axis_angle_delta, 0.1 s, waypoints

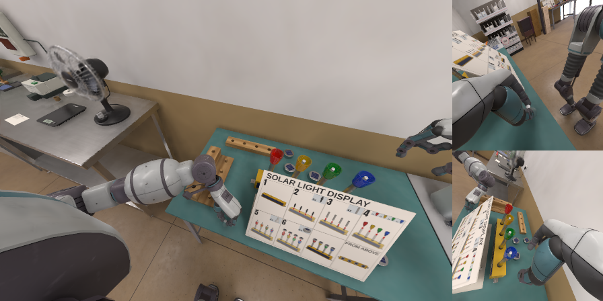R 582 -384 364, 0 0 -100, 48 88 0, 37, tips 21 19 153, 21 97 154, 9 55 92. L 338 96 42, -17 2 -98, 14 99 -1, 0, tips 21 -44 153, 25 -72 154, 9 -55 80. Base. Camera 159 28 691, 62 23 -75, 35 -94 0

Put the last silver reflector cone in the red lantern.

right position: 0.0 0.0 -0.1; gripper: 3.6; thumb: 0.0 0.0 0.0; index: 0.0 0.0 0.0; middle: 0.0 0.0 0.0
left position: 0.0 0.0 2.3; thumb: 0.2 -0.6 -0.2; index: 0.1 0.6 -0.2; middle: 0.0 0.0 0.0
base: 0.0 0.0 0.0
